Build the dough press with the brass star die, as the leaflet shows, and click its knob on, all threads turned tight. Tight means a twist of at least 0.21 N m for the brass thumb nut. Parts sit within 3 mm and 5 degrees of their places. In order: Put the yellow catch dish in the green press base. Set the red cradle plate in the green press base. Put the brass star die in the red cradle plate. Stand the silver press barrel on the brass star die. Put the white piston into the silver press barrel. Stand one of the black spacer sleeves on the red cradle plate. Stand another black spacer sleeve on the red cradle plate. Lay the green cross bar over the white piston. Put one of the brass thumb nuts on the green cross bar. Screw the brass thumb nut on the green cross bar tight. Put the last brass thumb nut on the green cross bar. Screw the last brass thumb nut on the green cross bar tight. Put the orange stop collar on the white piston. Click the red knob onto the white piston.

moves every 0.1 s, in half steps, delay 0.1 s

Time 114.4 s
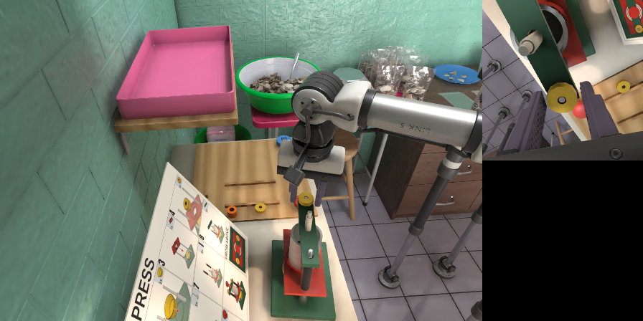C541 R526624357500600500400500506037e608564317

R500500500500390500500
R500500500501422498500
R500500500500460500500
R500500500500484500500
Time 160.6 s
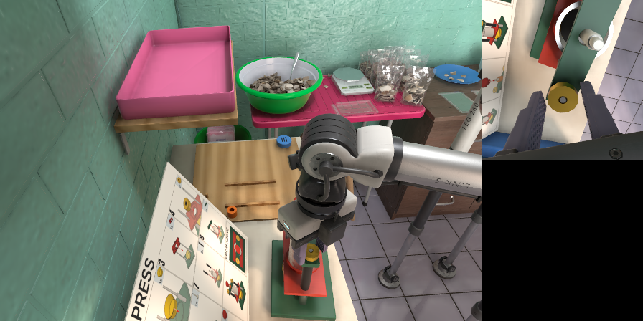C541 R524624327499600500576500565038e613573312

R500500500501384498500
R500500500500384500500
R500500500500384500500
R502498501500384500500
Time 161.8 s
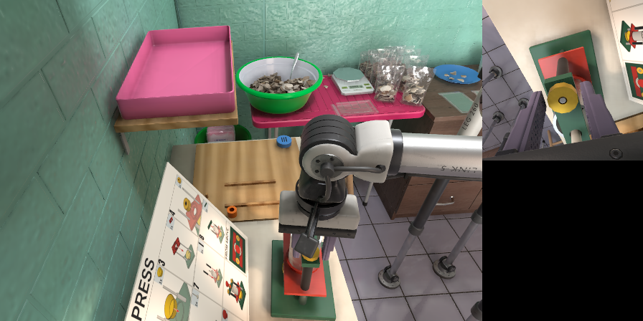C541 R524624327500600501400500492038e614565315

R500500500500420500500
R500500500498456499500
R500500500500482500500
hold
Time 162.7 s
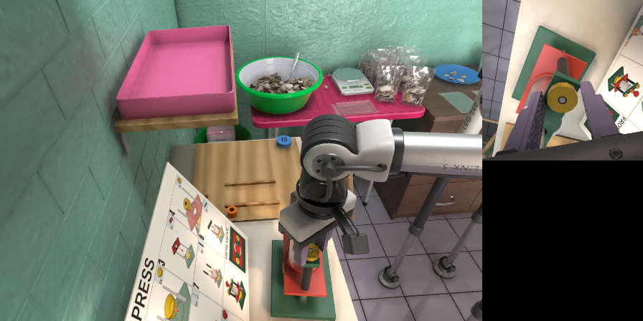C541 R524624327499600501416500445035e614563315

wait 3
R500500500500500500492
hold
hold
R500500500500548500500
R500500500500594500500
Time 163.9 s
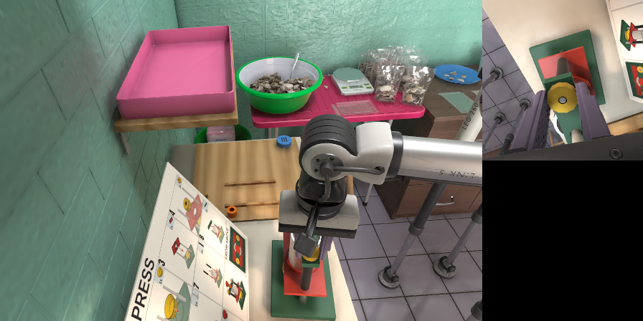C541 R524624327500600500407500535028e614568313

R500500500500616500500
R500500500499616502500
R500500500501616503500
R500500500502618501500
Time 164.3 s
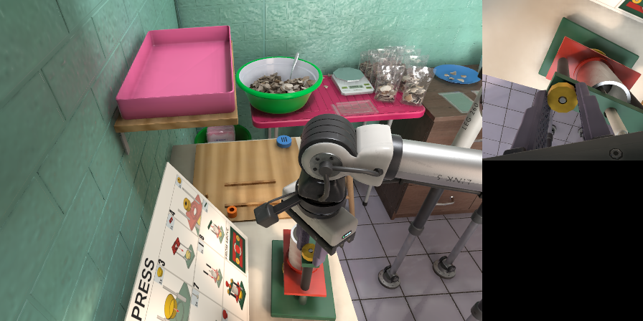C541 R524624327499600500463500593028e614573312

R500500500500618500500
R500500500500616500500
R500500500500616500500
R500500500500616500500
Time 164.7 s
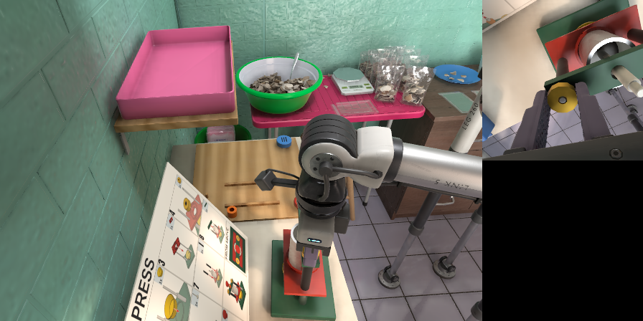C541 R524624327500600500545500589028e613576312

R500500500500616500500
R500500500500616500500
R500500500502618501500
R500500500502618501500
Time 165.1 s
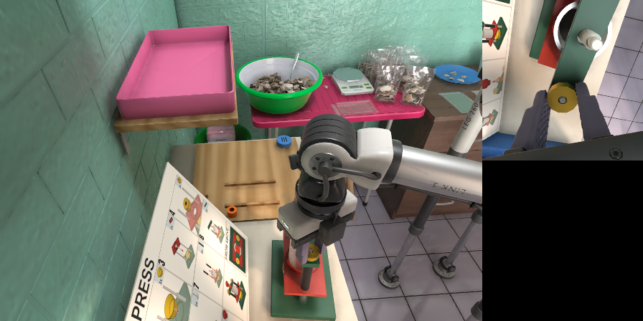C541 R524624327500600500596500527028e612579311

R500500500500616500500
R500500500499616502500
R500500500499616502500
R500500500500616500500e502492501
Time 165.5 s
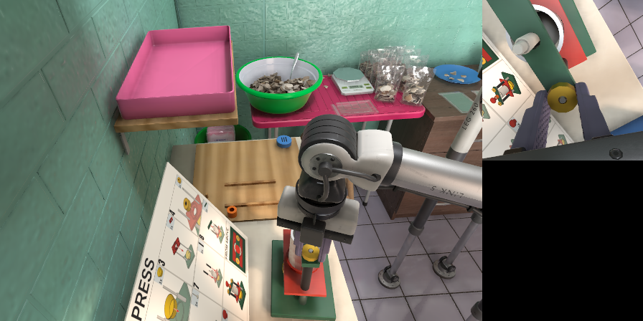C541 R524624327499600500585501447028e612581311

R500500500500616500500
R500500500500612500500
R500500500500584500500
R500500500500548500510
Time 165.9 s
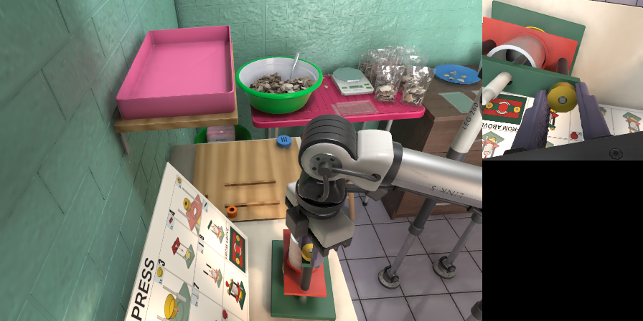C541 R524624327500600500526500403028e612581311

R500500500500522500509
hold
hold
hold
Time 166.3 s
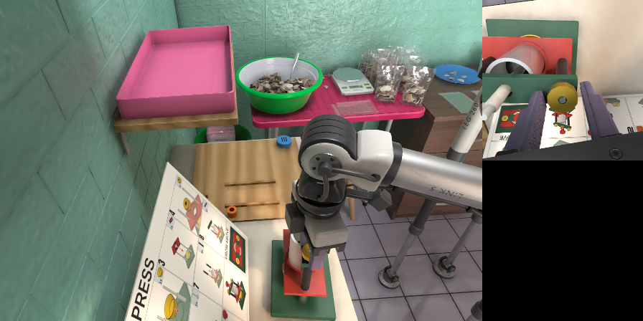C541 R524624327500600500516500401037e612581311

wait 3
R500500500500452500500
R500500500500406500500
R500500500500386500500
R500500500500384500500
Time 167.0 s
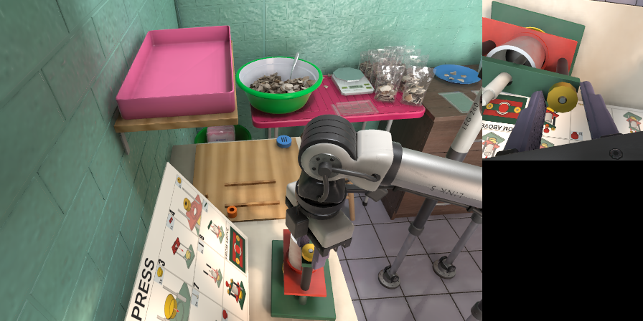C541 R524624327500600500555500417037e612580311

R500498500500384500500
R500500500500384500500
R500500500500384500500
R500500500500384500500
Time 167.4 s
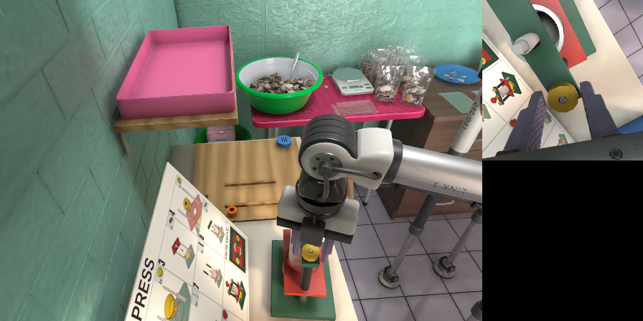C541 R524624327500600500599500485037e613577312

R501500498500384500500
R500500500500382500500
R500498500500382500500
R500500500500384500500
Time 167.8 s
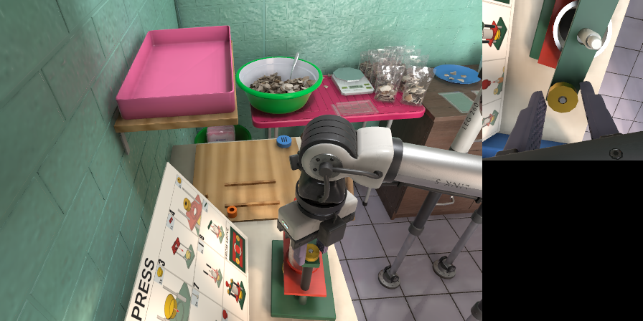C541 R524624327500600500577500564037e613573312

R500500500500384500500
R500500500500384500500
R500500500500384500500
R500500500500384500500
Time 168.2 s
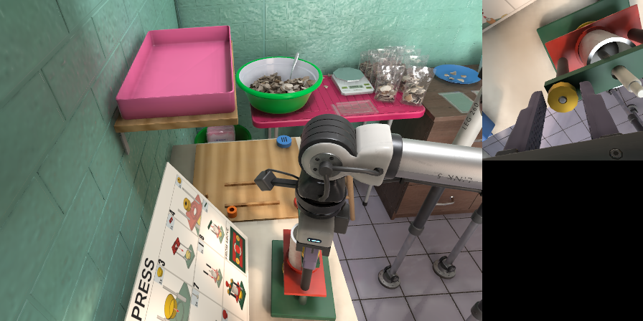C541 R524624327500600500505500600037e614569313

R500500500500384500500
R500500500500384500500
R500500500500384500500e501494503
R500500500500384500500
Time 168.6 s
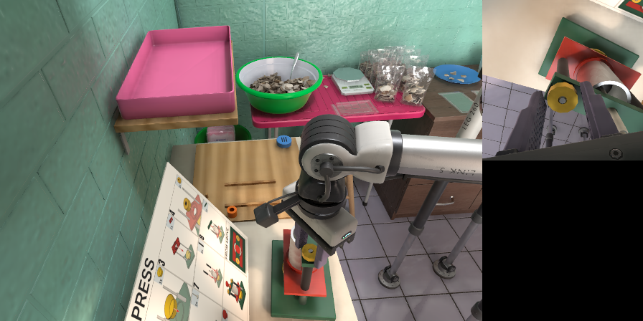C541 R524624327500600500429500571037e614565315

R500500500500384500500e501492503
R500498500500384500500e501504498
R500500500500384500500
R500502500501382498500e501492503
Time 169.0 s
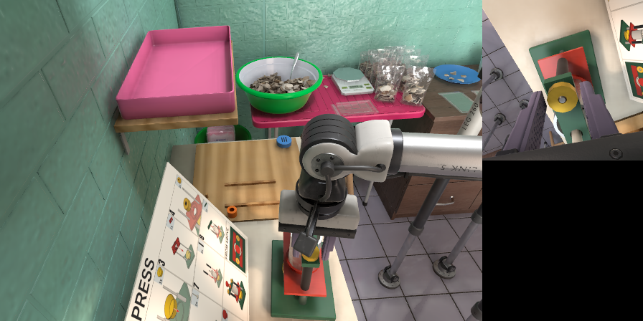C541 R524624327499600500400499495037e614564315

R500500500501382498500
R500500500500390500500
R500498500500424500500
R500500500500460500500
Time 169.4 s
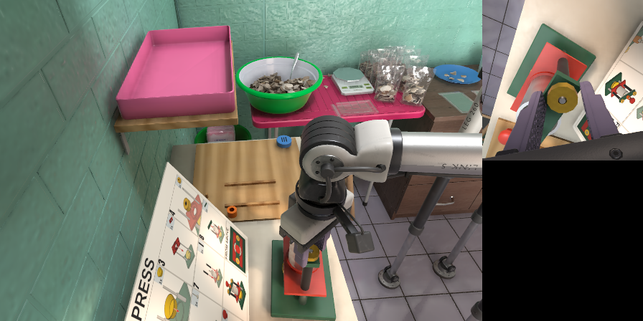C541 R524624327499600500434500425037e614560316

R500500500
R500500500500496500500
hold
R500500500500500500486
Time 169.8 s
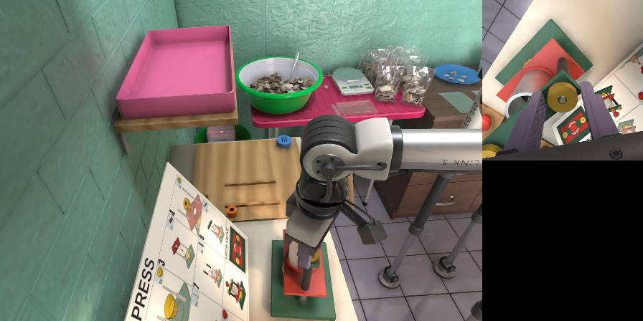C541 R524624327499600500442500418037e614559317

hold
hold
hold
hold
hold
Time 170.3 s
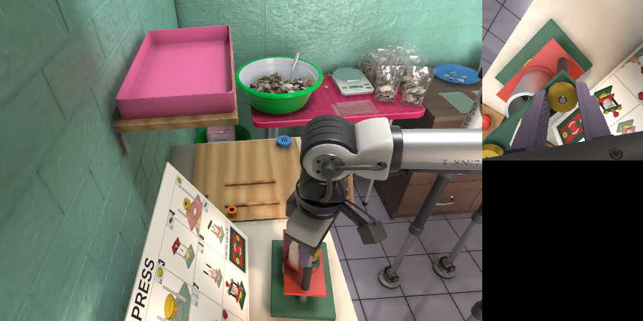C541 R524624327499600500442500418028e614560317

hold
R500500500500500500492
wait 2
R500500500500546500500
R500500500500594500500
R500500500500616500500
R500500500500616500500
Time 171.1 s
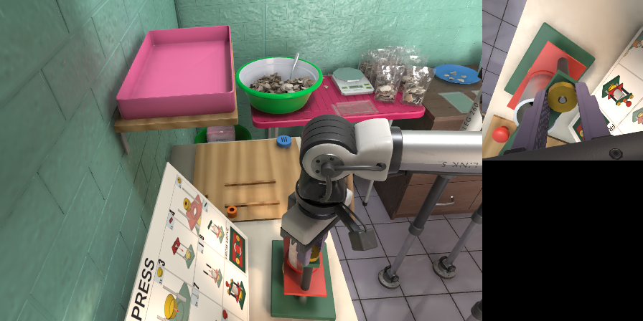C541 R524624327500600500414500449028e614563315

R500500500500616500500
R500500500500616500500
R500500500502616501500
R500500500502616501500
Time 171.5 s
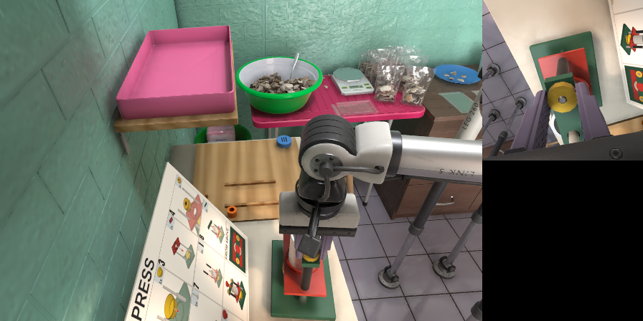C541 R524624327500600500405500530028e614568314

R500500500499616502500
R500500500499616502500
R500500500500618500504
R500500500502618501500
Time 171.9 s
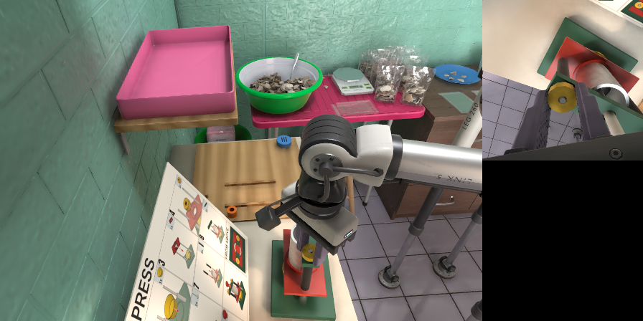C541 R524624327500600500458500591027e613572312

R500500500502616501500
R500500500502616501500
R500500500502616501500
R500500500502616501500
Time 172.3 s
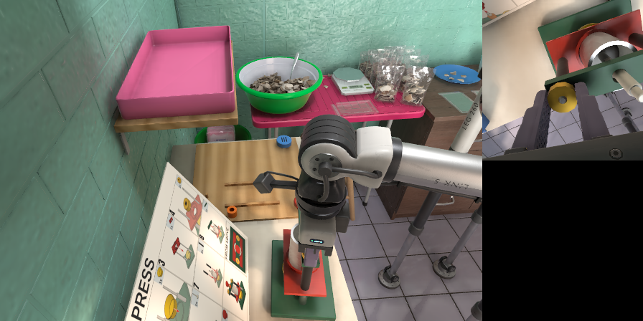C541 R524624327500600500539500592027e613576312

R500500500502616501500
R500500500502616501500
R500500500500618500500
R500500500500618500500
